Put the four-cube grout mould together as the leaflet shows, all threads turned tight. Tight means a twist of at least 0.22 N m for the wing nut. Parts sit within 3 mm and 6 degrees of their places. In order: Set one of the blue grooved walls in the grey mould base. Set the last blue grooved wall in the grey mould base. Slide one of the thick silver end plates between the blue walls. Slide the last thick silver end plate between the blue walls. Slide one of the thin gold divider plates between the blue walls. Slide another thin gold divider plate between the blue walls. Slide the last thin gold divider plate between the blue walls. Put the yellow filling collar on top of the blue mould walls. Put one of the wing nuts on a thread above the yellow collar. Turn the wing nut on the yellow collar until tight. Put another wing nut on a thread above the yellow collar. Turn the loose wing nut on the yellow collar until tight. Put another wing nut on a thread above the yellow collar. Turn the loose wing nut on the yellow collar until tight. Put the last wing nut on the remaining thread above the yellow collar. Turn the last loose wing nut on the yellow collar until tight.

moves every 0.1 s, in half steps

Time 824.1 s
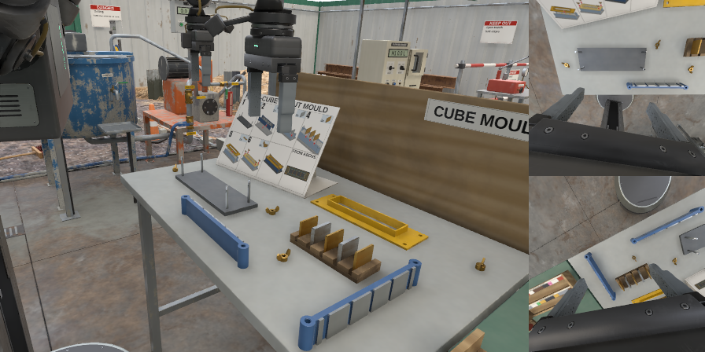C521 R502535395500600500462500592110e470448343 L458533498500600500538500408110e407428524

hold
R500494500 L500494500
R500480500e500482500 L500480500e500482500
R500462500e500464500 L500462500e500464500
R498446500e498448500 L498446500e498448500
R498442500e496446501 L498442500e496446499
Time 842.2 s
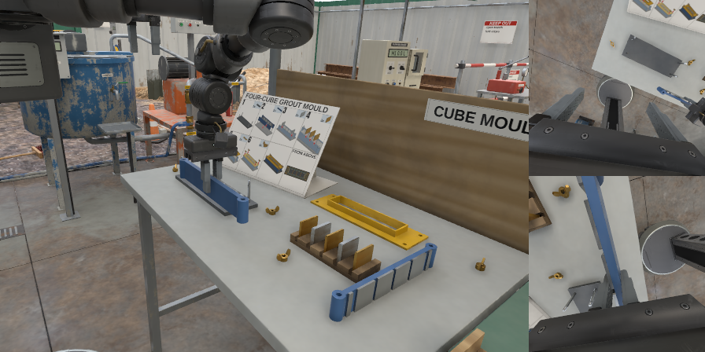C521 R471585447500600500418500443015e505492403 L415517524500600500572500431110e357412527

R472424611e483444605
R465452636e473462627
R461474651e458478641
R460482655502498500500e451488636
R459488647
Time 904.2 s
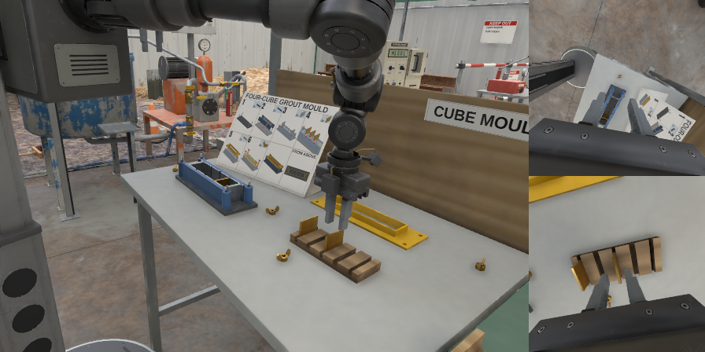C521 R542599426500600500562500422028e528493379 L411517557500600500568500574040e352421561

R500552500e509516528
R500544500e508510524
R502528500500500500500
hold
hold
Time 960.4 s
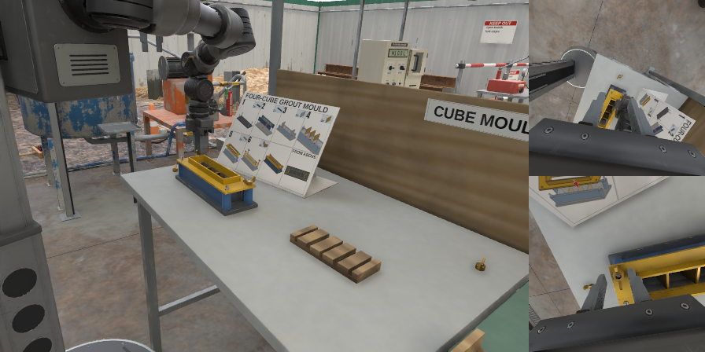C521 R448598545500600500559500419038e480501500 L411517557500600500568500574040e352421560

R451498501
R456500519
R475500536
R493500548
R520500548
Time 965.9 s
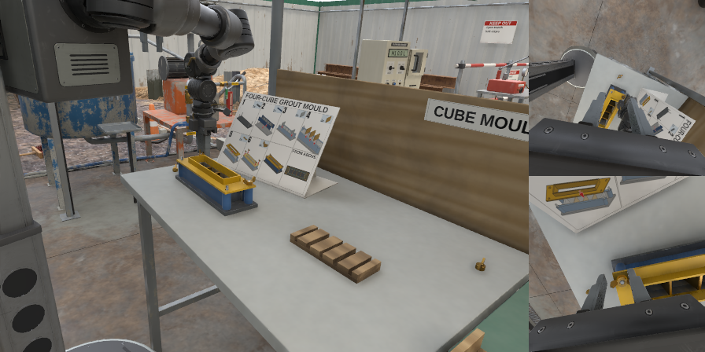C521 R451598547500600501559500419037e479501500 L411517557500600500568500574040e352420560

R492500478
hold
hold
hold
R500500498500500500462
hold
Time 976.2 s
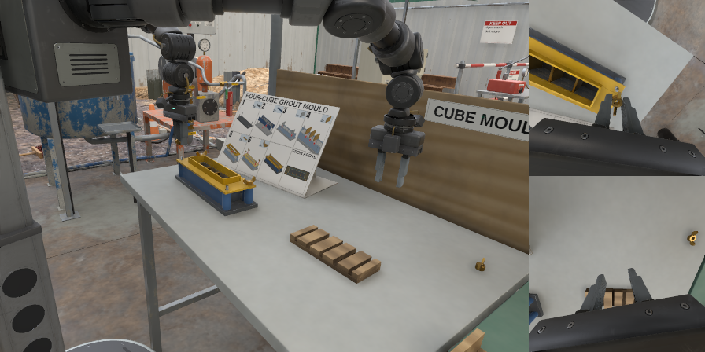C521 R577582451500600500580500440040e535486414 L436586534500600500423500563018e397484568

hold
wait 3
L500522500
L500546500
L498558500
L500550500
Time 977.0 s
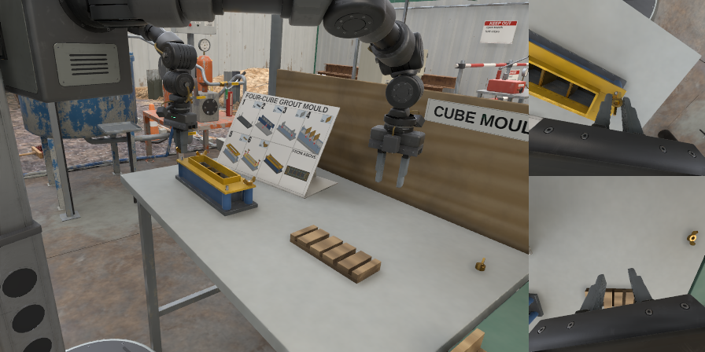C521 R577582451500600500580500440040e535486414 L436594534500600500422500563018e398490568

L500536500500500500500
L500526500500502500500
L500514500500514500500
L500506500500528500500e507492495
L500502500500538500500
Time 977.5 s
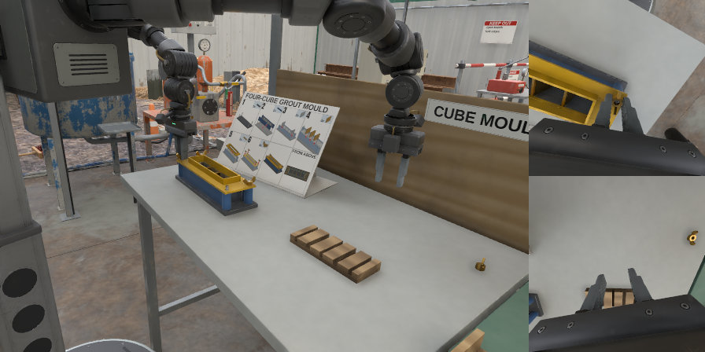C521 R577582451500600500580500440040e535486414 L436598534500600500430500571018e398493567

L500504500500538500500
L500504500500526500500
hold
hold
hold
L500500502500502500520
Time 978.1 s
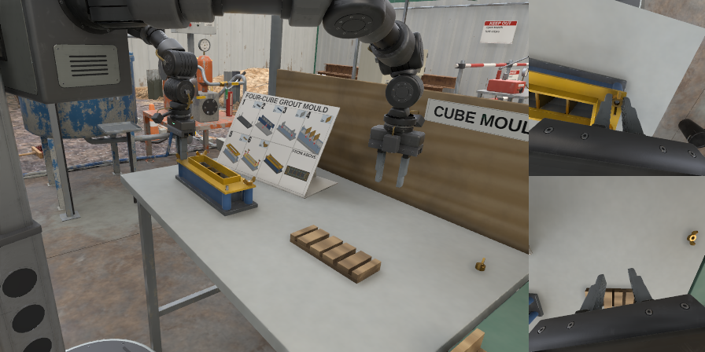C521 R577582451500600500580500440040e535486414 L436598534500600500441500581018e399492566

L498500502
L498498502
L494498501
L476498496
L459500493
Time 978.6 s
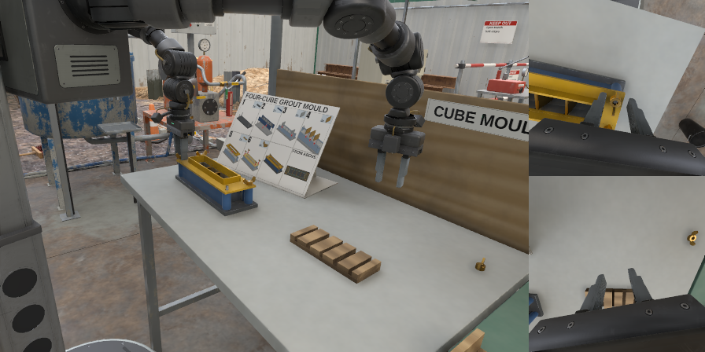C521 R577582451500600500580500440040e535486414 L434598534500600500442500581038e399491567

L451500501
L456500519
L475500538
L493500550
L519500550
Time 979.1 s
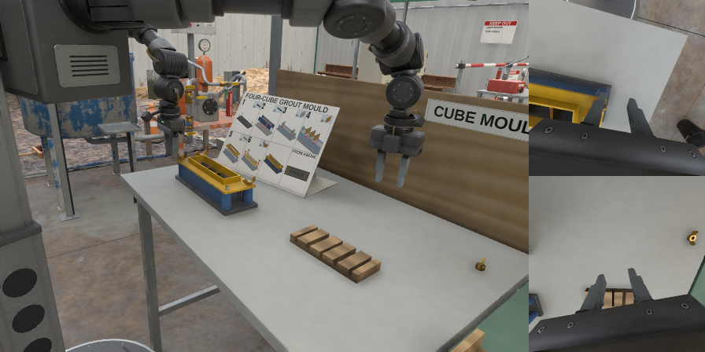C521 R577582451500600500580500440040e535486414 L427598539500600500442500581038e392491572

L537500543
L551500523
L554500504e533496475
L544500480
L527500462
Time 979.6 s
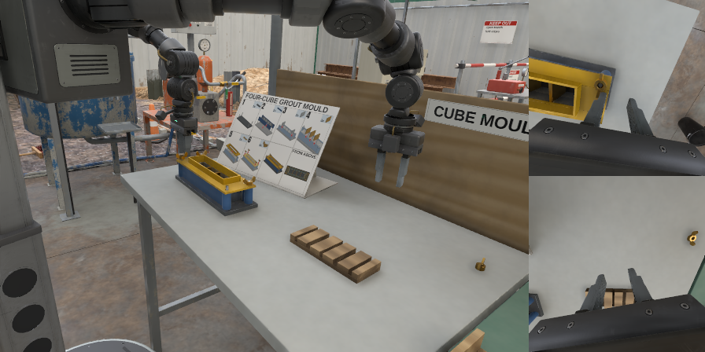C521 R577582451500600500580500440040e535486414 L437598543499600500442500581037e396490569

L503500452
L481500450
L460500460
L448500472
L446500496
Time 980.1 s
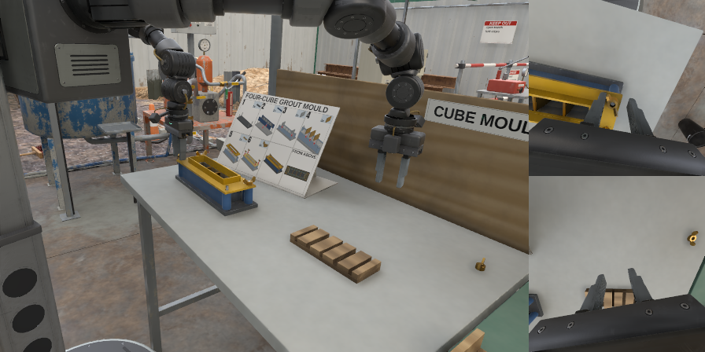C521 R578582451500600500580500440040e535486414 L432598534500600500442500581038e397492568

L454500516
L473500538
L493500550
L519500550
L539500544
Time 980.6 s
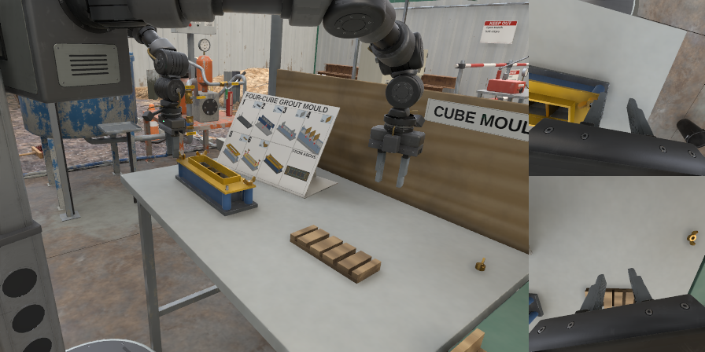C521 R577582451500600500580500440040e535486414 L428598541500600500442500581038e391491573

L551500523e523498484
L554500506e531498477
L542500481e535500474
L527500464e529500477
L503500452
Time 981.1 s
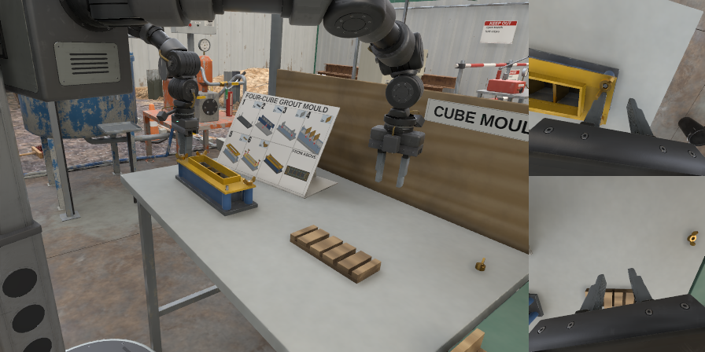C521 R577582451500600500580500440040e535486415 L437598541499600500442500581037e397491568

L483500450
L461500456
L450500473
L448500497
L454500518
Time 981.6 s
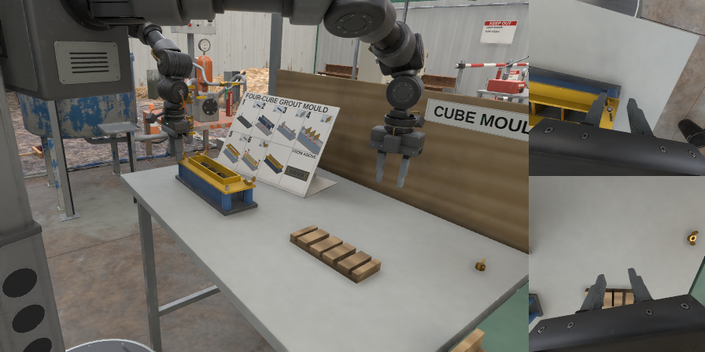C521 R577582451500600500580500440040e535486415 L430598534500600500442500581038e396492569

L473500538
L493500550
L519500550
L537500543
L551500523
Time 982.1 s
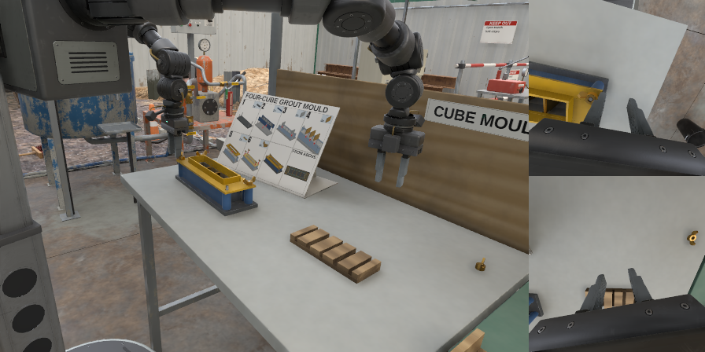C521 R577582451500600500580500440040e535486415 L430598543500600500442500581038e392491572

L554500506
L542500481
L527500464
L503500452e521502484
L483500448e512500490
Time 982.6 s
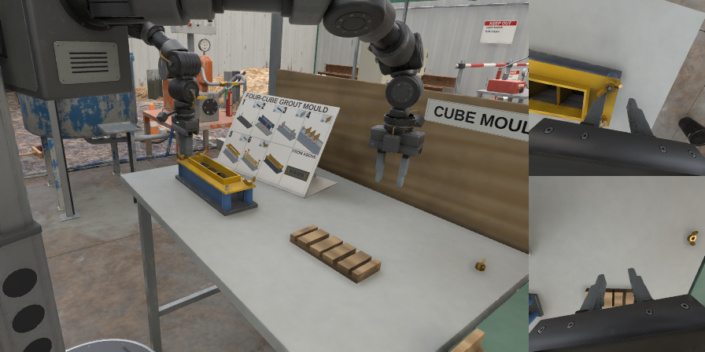C521 R577582451500600500580500440040e535486415 L438599539499600500442499581037e398492567

L461500456
L450498473
L444500496
L454500518
L473500538
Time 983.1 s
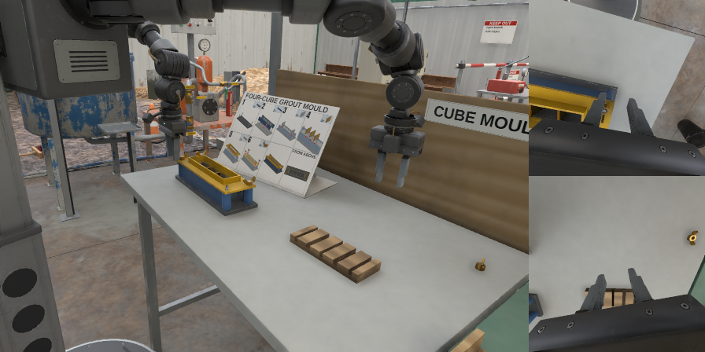C521 R577582451500600500580500440040e535486415 L428598535500600500442500581038e394492570

L493502548
L519500550
L537500543
L552500526
L554500504
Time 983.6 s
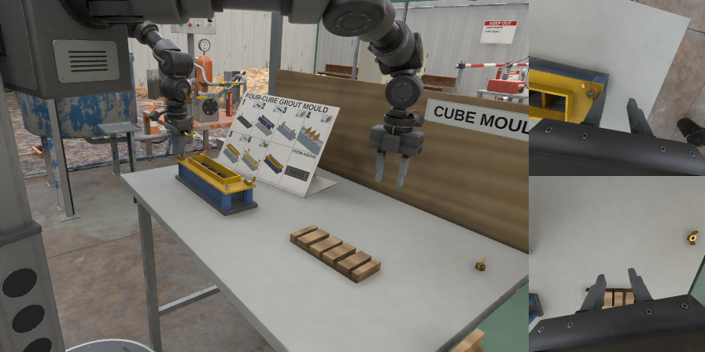C521 R577582451500600500580500440040e535486415 L432599544500600500442500581038e393491572

L542500479
L525498462
L502498454
L486500451e512500492
L484500463
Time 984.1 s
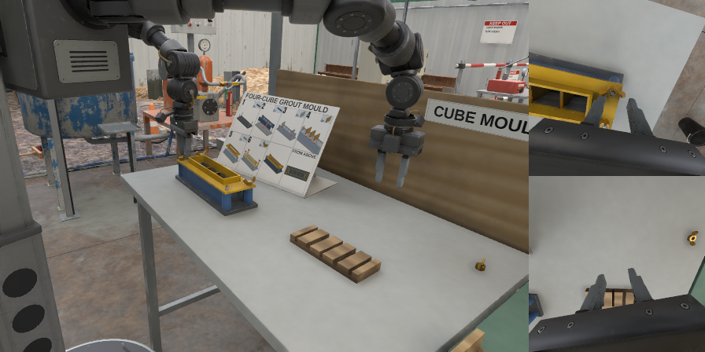C521 R577582451500600500580500440040e535486415 L437599537500600501442499581037e398492567

L492500474
hold
hold
hold
hold
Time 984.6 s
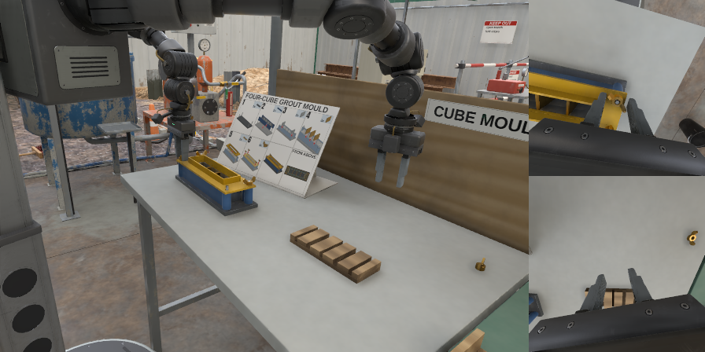C521 R577582451500600500580500440040e535487414 L436598534500600500442500581038e399492566

hold
L498500500500500500462
hold
hold
hold
